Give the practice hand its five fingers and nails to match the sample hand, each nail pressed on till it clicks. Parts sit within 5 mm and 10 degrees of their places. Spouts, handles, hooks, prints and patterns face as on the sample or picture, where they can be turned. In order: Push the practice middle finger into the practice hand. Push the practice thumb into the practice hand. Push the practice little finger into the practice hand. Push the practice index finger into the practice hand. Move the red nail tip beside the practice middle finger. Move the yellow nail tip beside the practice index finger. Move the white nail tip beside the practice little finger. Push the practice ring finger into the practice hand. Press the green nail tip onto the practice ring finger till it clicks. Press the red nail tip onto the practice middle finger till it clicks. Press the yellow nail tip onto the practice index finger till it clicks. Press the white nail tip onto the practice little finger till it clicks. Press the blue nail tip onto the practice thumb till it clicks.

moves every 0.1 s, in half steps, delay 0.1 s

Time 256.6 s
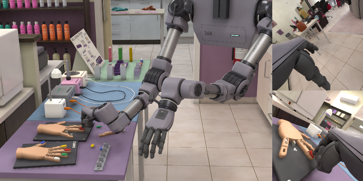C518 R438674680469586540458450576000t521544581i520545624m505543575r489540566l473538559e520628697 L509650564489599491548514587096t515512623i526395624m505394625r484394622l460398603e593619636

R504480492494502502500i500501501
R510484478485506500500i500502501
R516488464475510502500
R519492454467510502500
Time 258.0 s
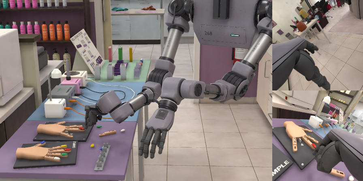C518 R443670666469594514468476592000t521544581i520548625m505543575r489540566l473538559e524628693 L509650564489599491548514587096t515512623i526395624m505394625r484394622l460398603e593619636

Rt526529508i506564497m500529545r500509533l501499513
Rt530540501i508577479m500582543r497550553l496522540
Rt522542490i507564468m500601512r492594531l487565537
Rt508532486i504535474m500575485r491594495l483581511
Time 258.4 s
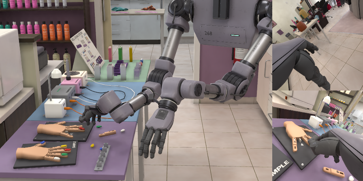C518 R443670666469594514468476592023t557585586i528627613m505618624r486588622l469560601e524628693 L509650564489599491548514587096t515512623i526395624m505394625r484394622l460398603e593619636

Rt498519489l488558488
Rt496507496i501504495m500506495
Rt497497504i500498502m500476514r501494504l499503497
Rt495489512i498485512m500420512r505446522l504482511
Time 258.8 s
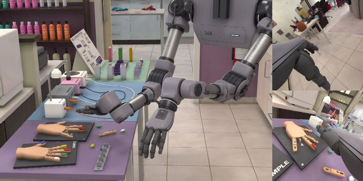C518 R443670666469594514468476592023t556602577i530638603m505642612r480642601l457618590e524628693 L509650564489599491548514587096t515512623i526395624m505394625r484394622l460398603e593619636

Rt487482516i498481514m500398472r509403498l513438509
Rt480481515i498479513m500425445r507411455l516422475
Rt483485510i499488506m500472451r503451442l511443455
Rt490495500i499495501r500490464
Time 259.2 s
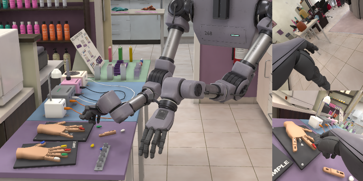C518 R443670666469594514468476592000t537581595i526610622m505539574r489537573l473537573e524628693 L509650564489599491548514587096t515512623i526395624m505394625r484394622l460398603e593619636

Rt496497500i500496501m500500493l500498485
Ri500503498m500501494r500501494l500500494
R500504500t499499501i500504498l500501496
R500514500
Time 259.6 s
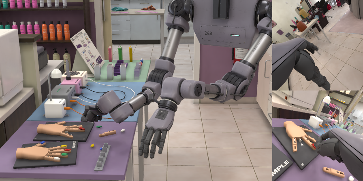C518 R443671666469594514468476592000t533578595i526606624m505540564r489537560l473535556e524628693 L509650564489599491548514587096t515512623i526395624m505394625r484394622l460398603e593619636

R501522502497500499500
R501524502t500500499
R500524500
R500522500
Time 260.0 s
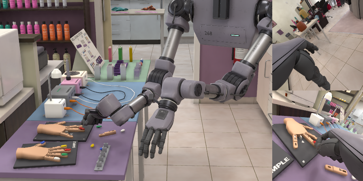C518 R443676666469594513468477592000t533578594i526606624m505540564r489538559l473536555e524628693 L509650564489599491548514587096t515512623i526395624m505394625r484394622l460398603e593619636

R502518499
R500508500
hold
hold
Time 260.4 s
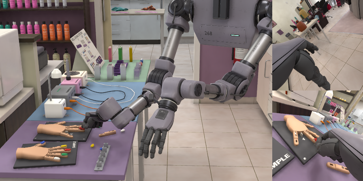C518 R443678666469594513468477592000t533578594i526606624m505540564r489538559l473536555e524628693 L509650564489599491548514587096t515512623i526395624m505394625r484394622l460398603e593619636

R498500501503502501500
R499500503505502503500
R499500503507502502500
R499502503507502502500
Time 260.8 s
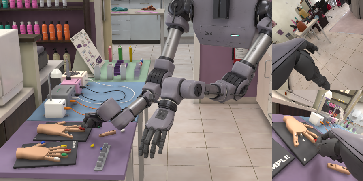C518 R443678667468593516469473591000t533578594i526606624m505540564r489538559l473536555e523627692 L509650564489599491548514587096t515512623i526395624m505394625r484394622l460398603e593619636

hold
hold
hold
R500502500
R500504500
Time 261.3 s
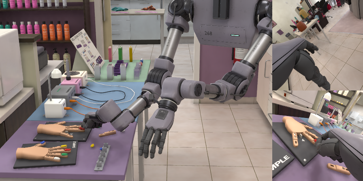C518 R443678667468593518470472591000t533578594i526606624m505540564r489538559l473536555e523627691 L509650564489599491548514587096t515512623i526395624m505394625r484394622l460398603e593619636

R501506502
hold
R500504500
R500504500
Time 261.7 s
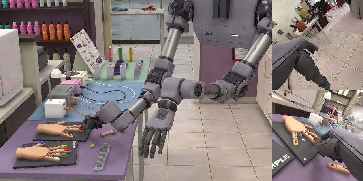C518 R443679667468593518470472591000t533578594i526606624m505540564r489538559l473536555e523627691 L509650564489599491548514587096t515512623i526395624m505394625r484394622l460398603e593619636

hold
Ri500504497
Ri501504497
Ri501505496
R502502499
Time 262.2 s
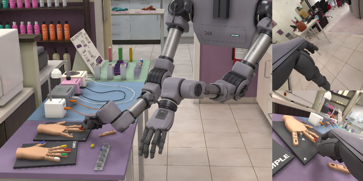C518 R443680667468593518470472591000t533578594i526608623m505540564r489538559l473536555e523627691 L509650564489599491548514587096t515512623i526395624m505394625r484394622l460398603e593619636

Ri500504497
R504502499i500501499
R504502499i500499501
R504504499
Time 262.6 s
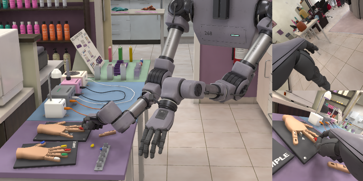C518 R444680667468593518470472591000t533578594i527611621m505540564r489538559l473536555e523627691 L509650564489599491548514587096t515512623i526395624m505394625r484394622l460398603e593619636

R502502499
hold
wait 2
R498498501
R496496499
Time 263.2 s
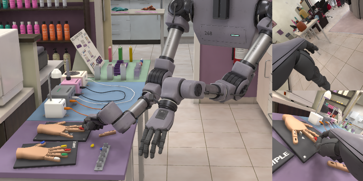C518 R444680667468593518470472591000t533578594i526610621m505540564r489538559l473536555e523627691 L509650564489599491548514587096t515512623i526395624m505394625r484394622l460398603e593619636

R493496498
R493498498
hold
hold
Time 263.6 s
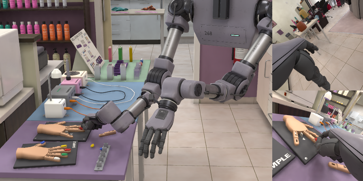C518 R442680667468593518470472591000t533578594i526610621m505540564r489538559l473536555e522626691 L509650564489599491548514587096t515512623i526395624m505394625r484394622l460398603e593619636

R500500500
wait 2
R499502498
R499504498
R501504497
R501504497
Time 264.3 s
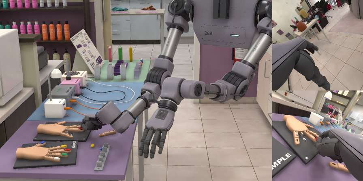C518 R442680666468593518470472591000t533578594i526610621m505540564r489538559l473536555e522626690 L509650564489599491548514587096t515512623i526395624m505394625r484394622l460398603e593619636

R501504497
R502504499
R502504499
hold
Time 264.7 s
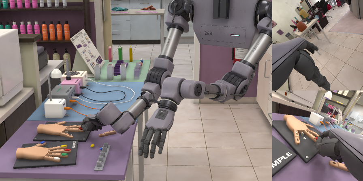C518 R443681666467593518470472591000t533578594i527612621m505540564r489538559l473536555e522626690 L509650564489599491548514587096t515512623i526395624m505394625r484394622l460398603e593619636

Ri500497501
hold
hold
R502504499i500496501
